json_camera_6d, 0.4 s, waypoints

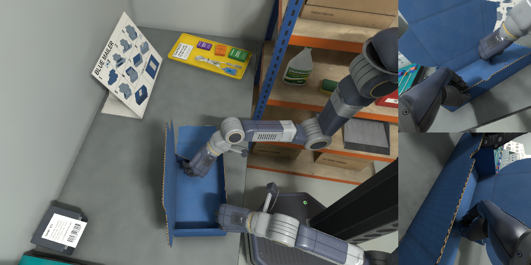R -28 128 1012, -52 14 84, -35 87 -35, 0, tips 12 38 124, 21 51 126, 5 49 124, -12 47 121, -27 48 108. L 89 253 893, -7 19 98, 99 16 4, 0, tips 15 -38 125, 21 -54 126, 4 -52 126, -12 -52 122, -27 -53 110. Base. Camera 1760, 1 -52 -85
{"right": {"position": [-0.028, 0.128, 1.012], "rotation": [0.782, 0.476, 0.403, -0.346, 0.869, -0.355], "gripper": 0.000, "thumb": [0.012, 0.038, 0.124], "index": [0.021, 0.051, 0.126], "middle": [0.005, 0.049, 0.124], "ring": [-0.012, 0.047, 0.121], "little": [-0.027, 0.048, 0.108]}, "left": {"position": [0.089, 0.253, 0.893], "rotation": [0.153, -0.969, 0.196, 0.986, 0.164, 0.043], "gripper": 0.000, "thumb": [0.015, -0.038, 0.125], "index": [0.021, -0.054, 0.126], "middle": [0.004, -0.052, 0.126], "ring": [-0.012, -0.052, 0.122], "little": [-0.027, -0.053, 0.110]}, "base": [0.000, 0.000, 0.000]}

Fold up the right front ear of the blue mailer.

{"right": {"position": [-0.021, 0.156, 0.996], "rotation": [0.785, 0.472, 0.401, -0.341, 0.870, -0.356], "gripper": 0.000, "thumb": [0.015, 0.072, 0.107], "index": [0.019, 0.030, 0.115], "middle": [0.005, 0.043, 0.120], "ring": [-0.011, 0.045, 0.120], "little": [-0.027, 0.048, 0.108]}, "left": {"position": [0.096, 0.279, 0.878], "rotation": [0.152, -0.969, 0.197, 0.986, 0.163, 0.039], "gripper": 0.000, "thumb": [0.020, -0.072, 0.107], "index": [0.019, -0.037, 0.117], "middle": [0.005, -0.044, 0.121], "ring": [-0.012, -0.045, 0.119], "little": [-0.027, -0.051, 0.110]}, "base": [0.000, 0.000, 0.000]}
